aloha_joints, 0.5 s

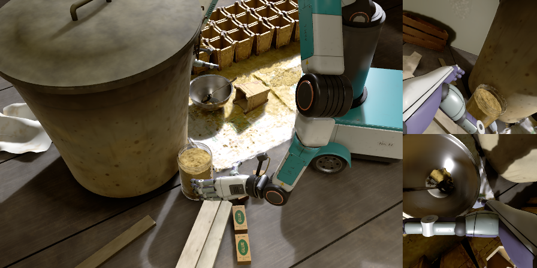R joints 79 13 -122 45 62 -38 0, 568 -185 95, -14 -65 -75, 46 63 -63, 93, tips 103 -16 77, 27 140 92, 4 150 97, -18 141 93, -39 119 82. L joints 7 53 -47 59 50 57 81, 358 421 202, 56 -71 -43, -79 -61 0, 93, tips 15 32 109, 21 -125 104, 4 -126 109, -13 -126 105, -30 -120 82. Torso joints 6. Camera 182 1193 1204, 18 -67 -72, -98 -22 -4
[0.120, 0.928, -0.820, 1.025, 0.879, 0.989, 1.407, 1.00, 0.015, 0.032, 0.109, 0.021, -0.125, 0.104, 0.004, -0.126, 0.109, -0.013, -0.126, 0.105, -0.030, -0.120, 0.082, 1.374, 0.221, -2.122, 0.785, 1.089, -0.656, 0.008, 1.00, 0.103, -0.016, 0.077, 0.027, 0.140, 0.092, 0.004, 0.150, 0.097, -0.018, 0.141, 0.093, -0.039, 0.119, 0.082, 0.006]

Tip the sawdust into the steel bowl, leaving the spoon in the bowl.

[0.119, 0.929, -0.820, 1.025, 0.879, 0.989, 1.407, 1.00, 0.015, 0.032, 0.109, 0.021, -0.125, 0.104, 0.004, -0.126, 0.109, -0.013, -0.126, 0.105, -0.030, -0.120, 0.082, 1.327, 0.178, -2.105, 0.680, 1.119, -0.629, -0.052, 1.00, 0.103, -0.016, 0.077, 0.027, 0.140, 0.092, 0.005, 0.149, 0.097, -0.018, 0.141, 0.093, -0.040, 0.119, 0.083, 0.006]
